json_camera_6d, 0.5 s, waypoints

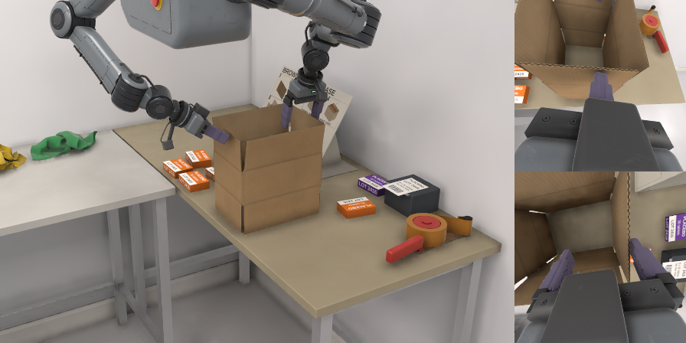R 122 -149 2022, -15 78 61, 85 -21 48, 94. L -92 -91 1912, 76 41 51, 36 39 -85, 0. Base. Camera 972, 1 -91 -41
{"right": {"position": [0.122, -0.149, 2.022], "rotation": [-0.504, -0.594, 0.627, 0.850, -0.211, 0.483], "gripper": 0.094}, "left": {"position": [-0.092, -0.091, 1.912], "rotation": [0.541, -0.828, -0.148, 0.359, 0.386, -0.850], "gripper": 0.000}, "base": [0.000, 0.000, 0.000]}

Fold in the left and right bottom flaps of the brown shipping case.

{"right": {"position": [0.090, -0.137, 2.006], "rotation": [-0.503, -0.594, 0.628, 0.850, -0.210, 0.483], "gripper": 0.094}, "left": {"position": [-0.056, -0.087, 1.939], "rotation": [0.541, -0.828, -0.148, 0.358, 0.386, -0.850], "gripper": 0.000}, "base": [0.000, 0.000, 0.000]}
